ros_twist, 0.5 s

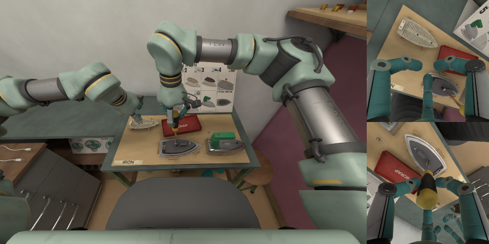R 420 34 227, 0 0 -100, -37 93 0, 30, tips 0 -23 147, 20 12 147, -20 11 147. L 486 199 196, 48 -2 -88, 77 -47 43, 23, tips 0 20 132, 17 -9 132, -17 -10 132. Base. Camera 105 1 559, 67 0 -75, 0 -100 0

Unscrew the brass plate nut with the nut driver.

right_twist: {linear: {x: 0.001, y: -0.001, z: 0.000}, angular: {x: 0.01, y: 0.00, z: 2.06}}
right_gripper: {position: 0.011}
right_thumb: {thumb_x: 0.000, thumb_y: 0.049, thumb_z: -0.029}
right_index: {index_x: -0.061, index_y: -0.036, index_z: -0.047}
right_middle: {middle_x: 0.062, middle_y: -0.034, middle_z: -0.047}
left_twist: {linear: {x: 0.000, y: 0.000, z: 0.000}, angular: {x: 0.00, y: 0.00, z: 0.00}}
left_gripper: {position: 0.023}
left_thumb: {thumb_x: 0.000, thumb_y: 0.000, thumb_z: 0.000}
left_index: {index_x: 0.000, index_y: 0.000, index_z: 0.000}
left_middle: {middle_x: 0.000, middle_y: 0.000, middle_z: 0.000}
cmd_vel: {linear: {x: 0.000, y: 0.000}, angular: {z: 0.000}}
